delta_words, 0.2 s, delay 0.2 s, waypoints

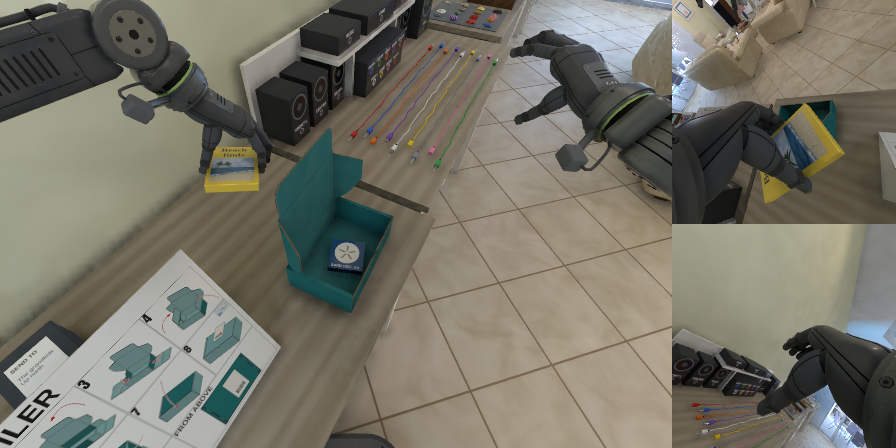R 262 232 428, -24 62 74, -17 -78 60, 77, tips 13 -6 105, 18 84 105, 4 84 105, -10 84 102, -23 83 88. L -156 331 372, -14 99 -6, -96 -15 -23, 72, tips 13 7 104, 18 -77 105, 3 -78 105, -10 -79 102, -23 -71 92. Base. Head 0 52. Camera 1484, 0 79 61, 100 0 0

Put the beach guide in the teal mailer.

R right 0 tipaway 0 close 1t501500500i500500500m500500500r500500500l500500500 L right 111 up 7 near 22 ccw 13 tipleft 4 close 15t498479503i500511500m501510499r500504500l500500500 B500500500 E502500
